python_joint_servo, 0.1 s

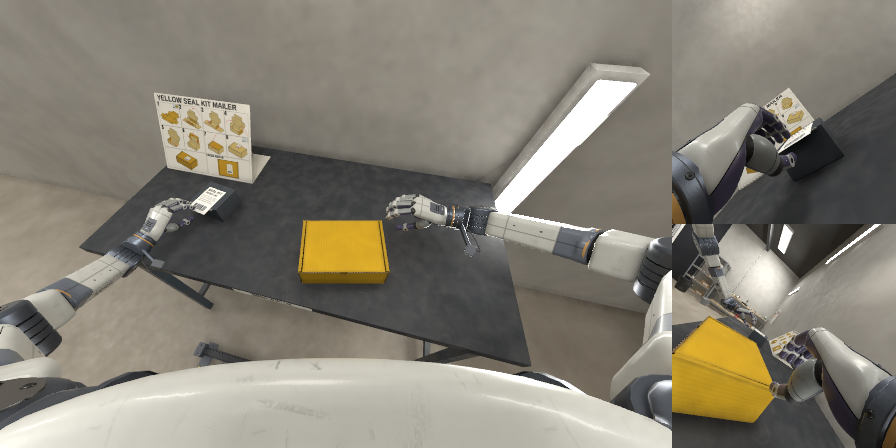R joints 63 58 -100 83 10 49 50, 524 -175 142, 19 69 -70, 17 68 72, 41, tips 15 19 125, 21 75 126, 4 75 125, -12 76 122, -27 78 109. L joints 29 57 -59 45 30 55 40, 605 500 82, 76 -32 -57, -52 24 -82, 24, tips 15 -27 125, 21 -66 126, 4 -67 126, -13 -67 122, -27 -69 109. Torso joints 835. Base. Head 0 54. Camera 123 1 677, 59 0 -81, 0 -100 0
right.servo_j([1.108, 1.004, -1.746, 1.448, 0.177, 0.858, 0.877])
right.gripper.move(0.041)
right.move_thumb(0.015, 0.019, 0.125)
right.move_index(0.021, 0.075, 0.126)
right.move_middle(0.004, 0.075, 0.125)
right.move_ring(-0.012, 0.076, 0.122)
right.move_little(-0.027, 0.078, 0.109)
left.servo_j([0.505, 0.992, -1.032, 0.791, 0.528, 0.965, 0.690])
left.gripper.move(0.024)
left.move_thumb(0.015, -0.027, 0.125)
left.move_index(0.021, -0.066, 0.126)
left.move_middle(0.004, -0.067, 0.126)
left.move_ring(-0.013, -0.067, 0.122)
left.move_little(-0.027, -0.069, 0.109)
torso.move(0.835)
base.move(0.000, 0.000, 0.000)
head.move(0.001, 0.938)

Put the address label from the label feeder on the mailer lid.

right.move_middle(0.004, 0.076, 0.125)
right.move_ring(-0.012, 0.076, 0.121)
left.servo_j([0.544, 0.941, -1.036, 0.748, 0.510, 0.945, 0.697])
left.gripper.move(0.015)
left.move_thumb(0.015, -0.032, 0.125)
left.move_index(0.021, -0.060, 0.126)
left.move_middle(0.004, -0.061, 0.126)
left.move_ring(-0.013, -0.062, 0.122)
left.move_little(-0.027, -0.064, 0.109)
head.move(0.003, 0.937)
